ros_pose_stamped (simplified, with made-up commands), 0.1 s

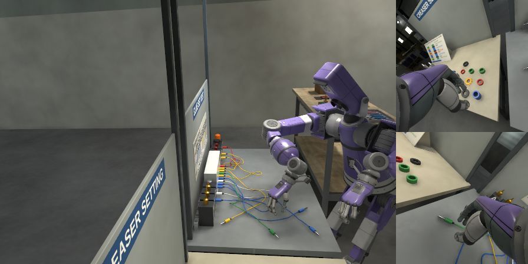R 529 40 93, 1 5 -100, 100 -10 0, 26, tips 15 27 124, 24 68 126, 6 67 125, -10 40 66. L 461 351 224, 0 0 -100, -98 -18 0, 26, tips 15 -26 124, 23 -67 126, 6 -68 125, -10 -40 66. Base. Camera 1311 1020 899, -36 -88 -32, -92 40 -5
right_pose: {position: {x: 0.5293, y: 0.0404, z: 0.0926}, orientation: {x: -0.741, y: -0.671, z: -0.020, w: 0.017}}
right_gripper: {position: 0.0257}
right_thumb: {thumb_x: 0.0149, thumb_y: 0.0268, thumb_z: 0.1239}
right_index: {index_x: 0.0237, index_y: 0.0676, index_z: 0.1255}
right_middle: {middle_x: 0.0062, middle_y: 0.0673, middle_z: 0.1250}
right_ring: {ring_x: -0.0101, ring_y: 0.0399, ring_z: 0.0662}
left_pose: {position: {x: 0.4608, y: 0.3506, z: 0.2237}, orientation: {x: 0.767, y: -0.642, z: 0.000, w: 0.001}}
left_gripper: {position: 0.0257}
left_thumb: {thumb_x: 0.0148, thumb_y: -0.0265, thumb_z: 0.1245}
left_index: {index_x: 0.0235, index_y: -0.0668, index_z: 0.1255}
left_middle: {middle_x: 0.0058, middle_y: -0.0675, middle_z: 0.1251}
left_ring: {ring_x: -0.0099, ring_y: -0.0401, ring_z: 0.0661}
base: {forward: 0.0000, left: 0.0000, turn_left: 0.000}

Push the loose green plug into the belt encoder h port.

right_pose: {position: {x: 0.5598, y: 0.0374, z: 0.0834}, orientation: {x: -0.744, y: -0.667, z: -0.020, w: 0.016}}
right_gripper: {position: 0.0254}
right_thumb: {thumb_x: 0.0143, thumb_y: 0.0268, thumb_z: 0.1239}
right_index: {index_x: 0.0236, index_y: 0.0671, index_z: 0.1248}
right_ring: {ring_x: -0.0101, ring_y: 0.0399, ring_z: 0.0655}
left_pose: {position: {x: 0.4610, y: 0.3503, z: 0.2237}, orientation: {x: 0.767, y: -0.642, z: 0.000, w: 0.001}}
left_gripper: {position: 0.0253}
left_thumb: {thumb_x: 0.0149, thumb_y: -0.0264, thumb_z: 0.1245}
left_index: {index_x: 0.0240, index_y: -0.0673, index_z: 0.1255}
left_middle: {middle_x: 0.0058, middle_y: -0.0676, middle_z: 0.1251}
left_ring: {ring_x: -0.0099, ring_y: -0.0401, ring_z: 0.0662}
base: {forward: 0.0001, left: -0.0001, turn_left: 0.000}
